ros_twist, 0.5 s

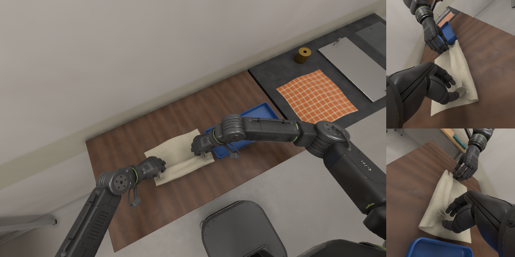R 492 35 36, 0 0 -100, 27 96 0, 16, tips 12 25 104, 18 54 106, 4 54 105, -11 54 102, -23 56 92. L 495 223 37, 0 -1 -100, -25 97 -1, 16, tips 13 -25 104, 17 -53 106, 3 -54 105, -10 -54 102, -23 -56 92. Base. Camera 331 117 720, 36 -12 -92, -43 -90 -5

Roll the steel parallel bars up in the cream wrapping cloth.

right_twist: {linear: {x: 0.068, y: -0.008, z: 0.005}, angular: {x: 0.00, y: 0.00, z: 0.00}}
right_gripper: {position: 0.032}
right_thumb: {thumb_x: 0.000, thumb_y: -0.014, thumb_z: 0.000}
right_index: {index_x: 0.000, index_y: 0.016, index_z: -0.002}
right_middle: {middle_x: 0.000, middle_y: 0.016, middle_z: 0.000}
right_ring: {ring_x: 0.000, ring_y: 0.016, ring_z: -0.001}
right_little: {little_x: 0.001, little_y: 0.016, little_z: -0.001}
left_twist: {linear: {x: 0.069, y: 0.007, z: 0.004}, angular: {x: 0.00, y: 0.00, z: 0.00}}
left_gripper: {position: 0.032}
left_thumb: {thumb_x: 0.000, thumb_y: 0.017, thumb_z: 0.000}
left_index: {index_x: 0.000, index_y: -0.016, index_z: 0.000}
left_middle: {middle_x: 0.000, middle_y: -0.016, middle_z: 0.002}
left_ring: {ring_x: 0.000, ring_y: -0.016, ring_z: -0.001}
left_little: {little_x: 0.000, little_y: -0.016, little_z: 0.000}
cmd_vel: {linear: {x: 0.000, y: 0.000}, angular: {z: 0.000}}
